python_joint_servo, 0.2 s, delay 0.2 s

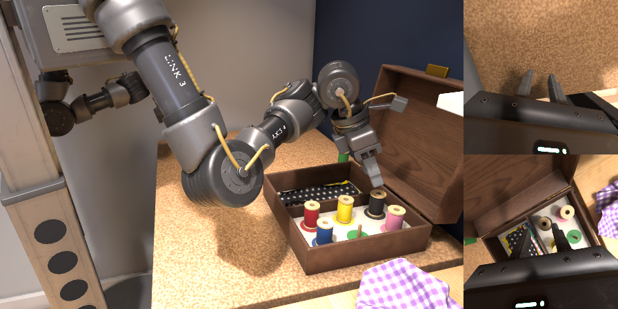R joints 7 26 -10 108 61 -100 -9, 474 -468 127, 32 -26 -91, -62 -79 0, 43. L joints -20 -7 -11 128 -15 -98 -20, 304 127 72, 18 -16 -97, -67 -74 0, 31. Torso joints 835. Camera -60 -784 461, 47 76 -44, 83 -55 -6
right.servo_j([0.127, 0.457, -0.180, 1.891, 1.061, -1.742, -0.164])
right.gripper.move(0.043)
left.servo_j([-0.347, -0.119, -0.192, 2.240, -0.257, -1.718, -0.357])
left.gripper.move(0.031)
torso.move(0.835)

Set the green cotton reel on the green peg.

right.servo_j([0.249, 0.477, -0.494, 1.898, 0.958, -1.785, 0.154])
